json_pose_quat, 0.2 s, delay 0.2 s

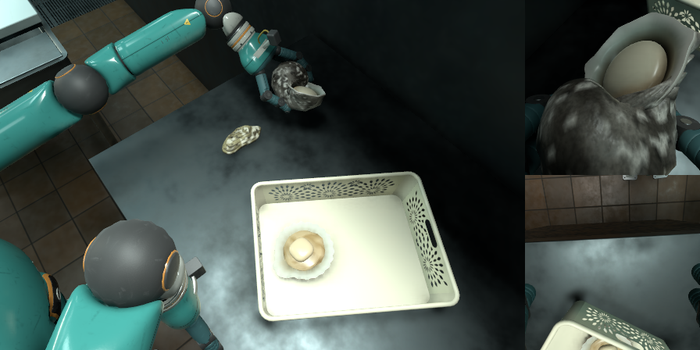R 371 -237 1043, 0 0 -100, 0 100 0, 126, tips 0 -75 146, 12 74 147, -12 74 147. L 793 7 989, 34 -74 -57, -93 -34 -12, 66, tips 0 47 145, 12 -38 147, -12 -33 146. Camera 411 -362 1563, 30 38 -88, 79 -62 0
{"right": {"position": [0.371, -0.237, 1.043], "rotation": [0.000, 0.000, 1.000, 0.001], "gripper": 0.126, "thumb": [0.000, -0.075, 0.146], "index": [0.012, 0.074, 0.147], "middle": [-0.012, 0.074, 0.147]}, "left": {"position": [0.793, 0.007, 0.989], "rotation": [0.220, 0.710, -0.532, 0.405], "gripper": 0.066, "thumb": [0.000, 0.047, 0.145], "index": [0.012, -0.038, 0.147], "middle": [-0.012, -0.033, 0.146]}}

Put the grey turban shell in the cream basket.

{"right": {"position": [0.370, -0.237, 1.043]}, "left": {"position": [0.773, -0.040, 1.010], "rotation": [0.205, 0.729, -0.501, 0.418], "gripper": 0.051, "thumb": [0.000, 0.019, 0.141], "index": [0.012, -0.010, 0.141], "middle": [-0.012, -0.020, 0.144]}}
